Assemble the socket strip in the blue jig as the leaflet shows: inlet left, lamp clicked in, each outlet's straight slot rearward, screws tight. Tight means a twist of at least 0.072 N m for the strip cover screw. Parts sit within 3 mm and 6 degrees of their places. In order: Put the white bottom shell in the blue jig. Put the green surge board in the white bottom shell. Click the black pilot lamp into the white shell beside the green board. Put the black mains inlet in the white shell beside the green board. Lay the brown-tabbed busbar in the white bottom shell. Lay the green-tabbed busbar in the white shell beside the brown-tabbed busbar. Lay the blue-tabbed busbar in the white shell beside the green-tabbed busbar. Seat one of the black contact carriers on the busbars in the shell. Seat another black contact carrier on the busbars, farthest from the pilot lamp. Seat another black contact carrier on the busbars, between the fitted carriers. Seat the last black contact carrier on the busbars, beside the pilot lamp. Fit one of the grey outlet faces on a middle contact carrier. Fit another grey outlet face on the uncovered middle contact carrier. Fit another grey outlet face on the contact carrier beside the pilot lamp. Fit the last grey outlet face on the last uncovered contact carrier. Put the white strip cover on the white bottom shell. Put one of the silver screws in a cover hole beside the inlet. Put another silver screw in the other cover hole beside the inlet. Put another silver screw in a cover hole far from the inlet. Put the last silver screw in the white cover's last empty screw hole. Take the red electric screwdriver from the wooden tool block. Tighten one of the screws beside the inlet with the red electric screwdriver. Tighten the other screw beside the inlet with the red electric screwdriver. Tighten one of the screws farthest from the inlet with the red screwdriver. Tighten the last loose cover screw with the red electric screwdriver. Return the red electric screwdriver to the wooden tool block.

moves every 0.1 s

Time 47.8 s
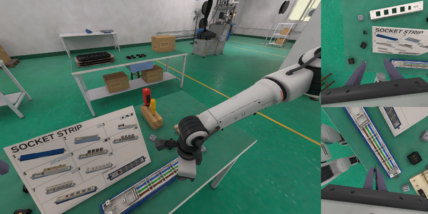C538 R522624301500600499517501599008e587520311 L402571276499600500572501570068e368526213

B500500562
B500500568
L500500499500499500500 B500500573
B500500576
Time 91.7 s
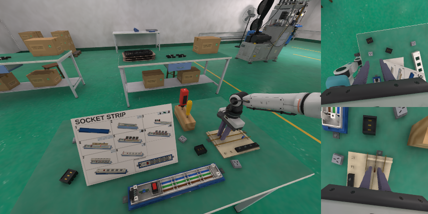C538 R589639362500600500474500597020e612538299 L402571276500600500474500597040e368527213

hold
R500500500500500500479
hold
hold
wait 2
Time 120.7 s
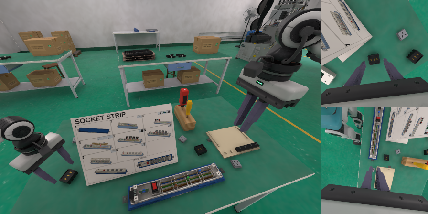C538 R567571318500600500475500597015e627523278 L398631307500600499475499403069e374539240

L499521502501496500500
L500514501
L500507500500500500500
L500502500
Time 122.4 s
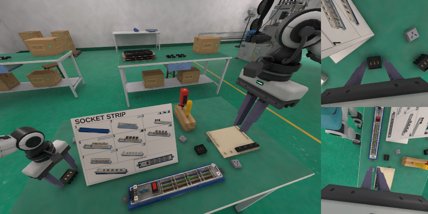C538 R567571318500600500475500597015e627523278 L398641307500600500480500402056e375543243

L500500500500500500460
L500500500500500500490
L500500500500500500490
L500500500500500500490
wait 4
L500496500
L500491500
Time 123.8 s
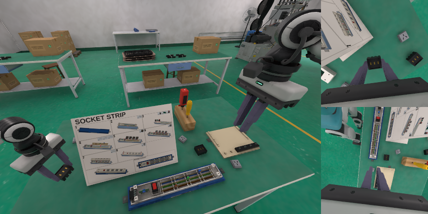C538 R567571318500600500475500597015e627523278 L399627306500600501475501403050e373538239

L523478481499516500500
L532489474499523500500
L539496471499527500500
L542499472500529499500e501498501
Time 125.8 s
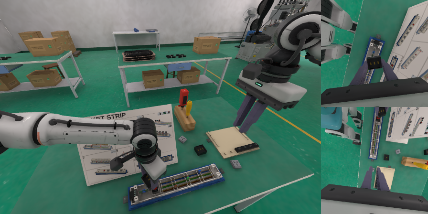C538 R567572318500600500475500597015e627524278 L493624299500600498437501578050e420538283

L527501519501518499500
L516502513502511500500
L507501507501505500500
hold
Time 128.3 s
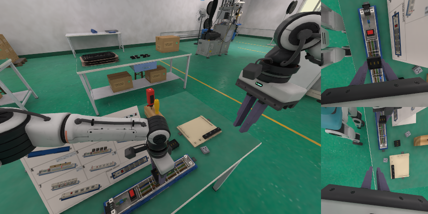C538 R567572318500600500475500597015e628524278 L499628304500600499450501587050e429542285

L501518501
L500513500
hold
L500501500
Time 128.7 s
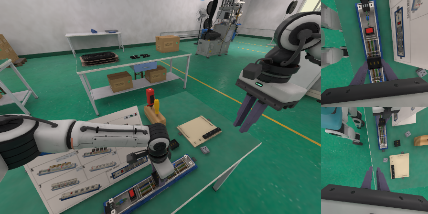C538 R567572318500600500475500597015e628524278 L499633304500600500450500587050e430545285

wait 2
L500500500
hold
L500502500
L500503500
hold
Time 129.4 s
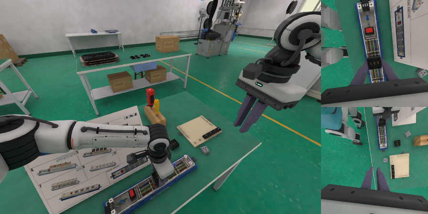C538 R567572318500600500475500597015e628524278 L499634304500600500450500587050e430546285

hold
L500501500
L499502500500499500500
L499504500
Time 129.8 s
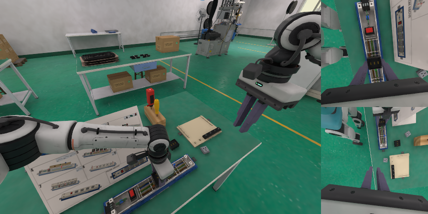C538 R567572318500600500475500597015e628524278 L499635304500600500449500586050e430546285

L499504500
L500504500
L500503500
L500502500
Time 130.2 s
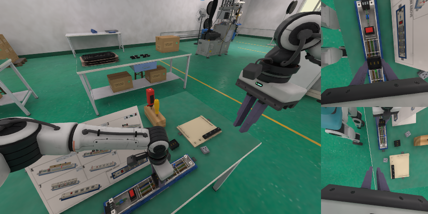C538 R567572318500600500475500597015e628524278 L499636304500600500449500586050e430547285

hold
hold
hold
L500502500
L500504500
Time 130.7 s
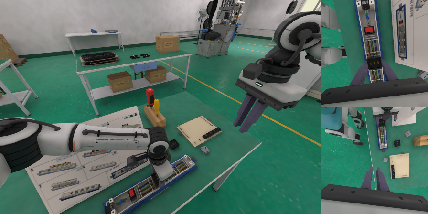C538 R567572318500600500475500597015e628524278 L499637304500600500449500586050e430547285

L500505500
L500504500
hold
L500501500
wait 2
L500501500500500500511
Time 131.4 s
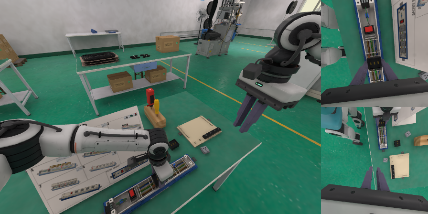C538 R567572318500600500475500597015e628524278 L499638304500600500449500586050e430548285

hold
hold
hold
hold
hold
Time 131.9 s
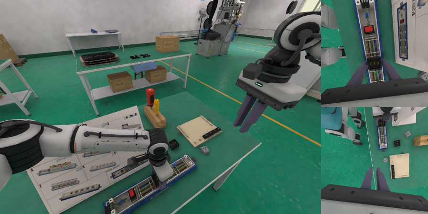C538 R567572318500600500475500597015e628524278 L499639304500600500449500586061e430548285

R495503503500503500540 L500495500
R490510507500507500540 L500489500
R482520513500513500540 L496481499
R476528517500518500540 L491475497e488482499
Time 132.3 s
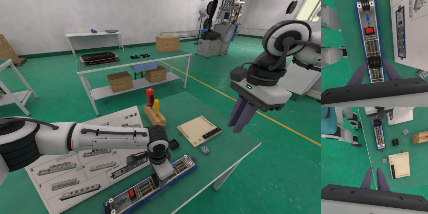C538 R562576321500600500486500599028e625523282 L498634304500600500449500586061e429546285

R472533519500521500540 L480471495e478479496
R471535520501522501500 L471471492e468480492
R470536521501522501500 L463473490e462481488
R470536521501522500500 L458474488e459481483
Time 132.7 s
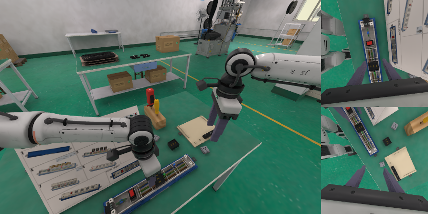C538 R550591330500600500518500598068e615522293 L487621301500600501449500586061e416537281

R470536521501522500500 L457475488
R470536521501522501500 L457476487
R470535522501523501500e469506524 L457475487
R470536521501523501500 L457475488
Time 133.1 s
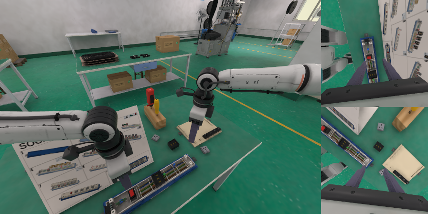C538 R537607339501600499550500587068e601524305 L468610295500600501449500586061e397530270

R469536521501522501500 L456475488
R470536521501522501500 L456475487
R472535520501520500500 L457475488
R476535517501518500500 L457475488
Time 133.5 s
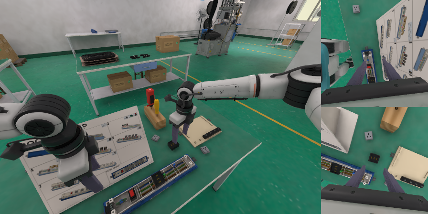C538 R524623347501600499575500566068e586531313 L449599289500600501449500586061e382526254

R483534512501513501500 L457475488e476491458
R491530508501507501500 L457475488
R497522504501503500500 L457474488
R499515501501501500500 L457475488
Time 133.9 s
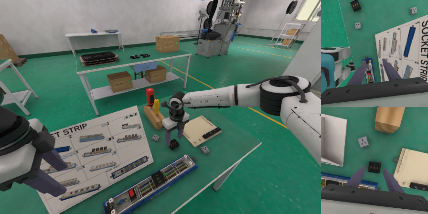C538 R519636351501600499583500556068e578539315 L430588284500600501449500586061e373524234

R499507500 L456475488
R500502500 L457475488
L459476488
L462478489
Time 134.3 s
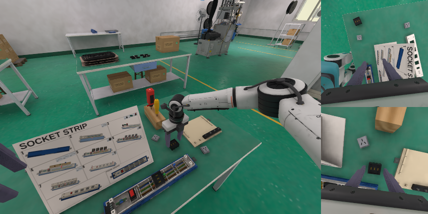C538 R519637351500600500583500555068e578540316 L411577278501600501449500586061e369526218

L471483493
L481489496
L491495498
hold
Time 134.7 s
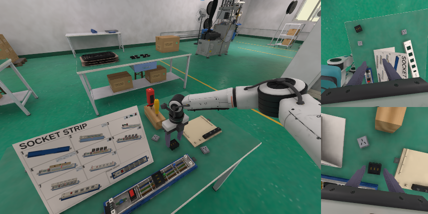C538 R519637351500600500583500555068e578540315 L403571276500600500449500586061e368527213

L499500500
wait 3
R500501500
R500502500
R500502500
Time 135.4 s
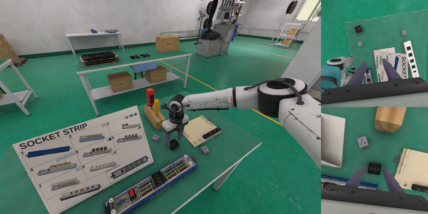C538 R519638351500600500583500555068e578540315 L402571276500600500449500586061e368527213

hold
hold
R500502500
R500505500
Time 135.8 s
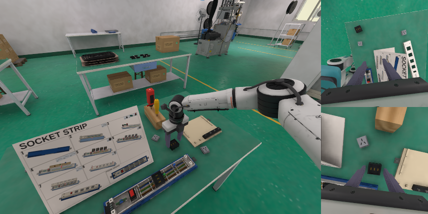C538 R519639351500600500583500555068e577540316 L402571276500600500449500586061e368527213

R500508500
R500509500
R500506500
R500503499
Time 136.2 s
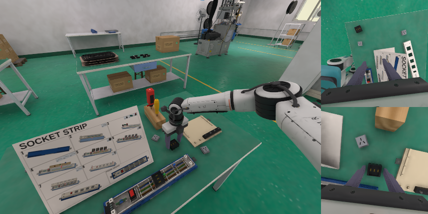C538 R519642351500600500583500555068e577542316 L402571276500600500449500586061e368527213

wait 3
R500500500500500500460
R500500500500500500460
R500500500500500500460
hold
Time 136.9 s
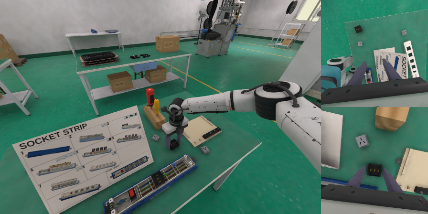C538 R519642351500600500583500555053e577542316 L402571276500600500449500586061e368527213

R500500500500500500460
R500500500500500501490
R500500500500500500490
R500500500500500500490
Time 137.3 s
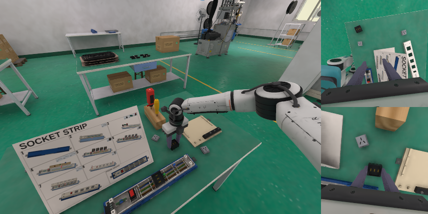C538 R519642351500600500583500556050e577542315 L402571276500600500449500586061e368527213

hold
hold
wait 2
R500496500
R500491500
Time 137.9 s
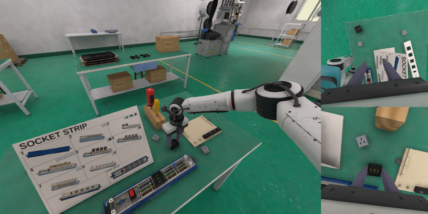C538 R519641351500600500583500556050e577542315 L402571276500600500449500586061e368527213

R500481501e502486500
R500471500
R500466497500497500500
R501467494500492500500
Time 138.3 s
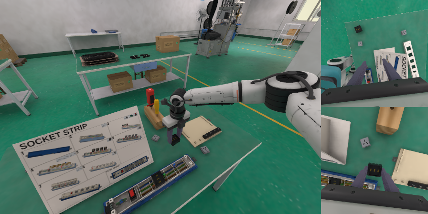C538 R519628350499600501581500558050e580535315 L402572276500600500449500586061e368527213

R502476490500484500500
R504487485499478499500
R505496481499474499500
R504499480500472500500
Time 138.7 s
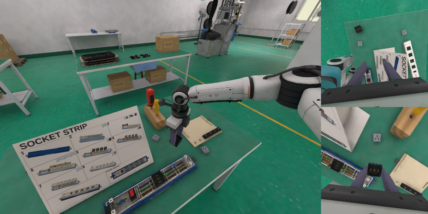C538 R520623344500600500561500579050e585531313 L402572276500600500449500586061e368527213

R504500479500471500500
R504500479500470500500
R504500478499470500500
R504500479499471500500e509495496
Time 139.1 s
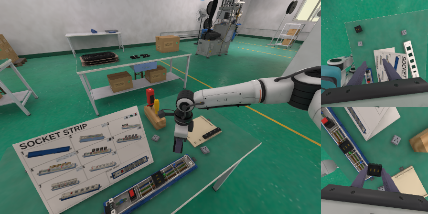C538 R522623334499600500514500599050e590531312 L402572276500600500449500586061e368527213

R505500479500471500500
R504500479500471499500
R504501479499471499500
R504502480499472500500
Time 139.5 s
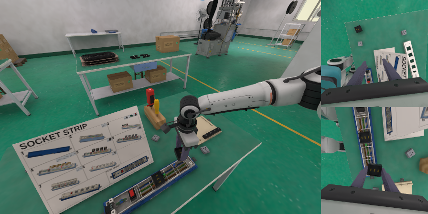C538 R524623325500600500470500595050e593530310 L402572276500600500449500586061e368527213

R504506483499477500500
R503512487500483500500
R501519493500491500500
R500522498500496500500
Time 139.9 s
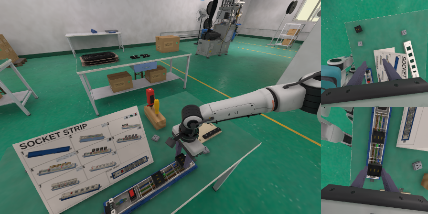C538 R525630320500600500450500587050e594532310 L402572276500600500449500586061e368527213

R500518500
R500512500
R501506500
hold
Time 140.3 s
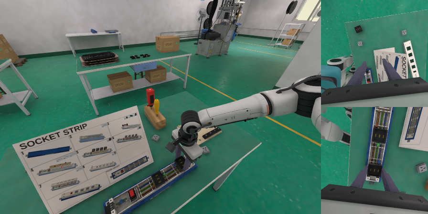C538 R526634320500600500449500586050e593535310 L402572276500600500449500586061e368527213

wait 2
R499501500
R499502499
R500504499
R500505499
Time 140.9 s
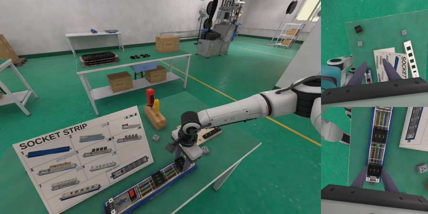C538 R526635320500600500450500586050e593536310 L402572276500600500449500586061e368527213

R500504500
R500503500e497498502
hold
hold
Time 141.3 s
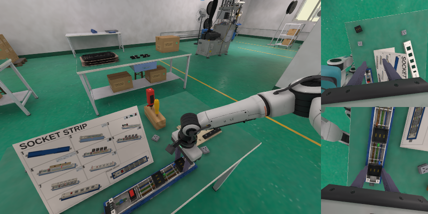C538 R525637320500600500449500586050e592536311 L402572276500600500449500586061e368527213

R500500500
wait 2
R500502500
R500504500
R500505500
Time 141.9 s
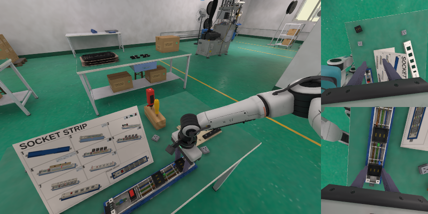C538 R525638320500600500450500586050e592536311 L402572276500600500449500586061e368527213

R500504500
R500502500
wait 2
R500501500500500500511
hold
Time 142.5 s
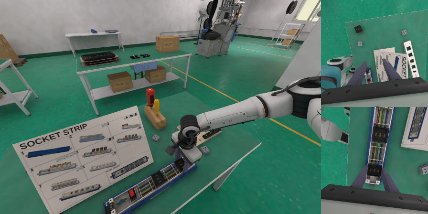C538 R526639320500600500449500586050e592537311 L402572276500600500449500586061e368527213

hold
hold
hold
hold
R500495500
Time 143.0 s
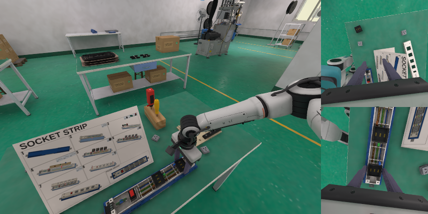C538 R526639320500600500449500586061e592537311 L402572276500600500449500586061e368527213

R500490500
R502481500
R506474499500500499508
R515468499
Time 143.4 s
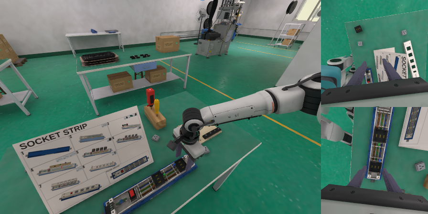C538 R528629319500600500449500586061e595533310 L402572276500600500449500586061e368527213

R524466499499500498500
R531466498
R534467498499500498500
R536466498499500497500
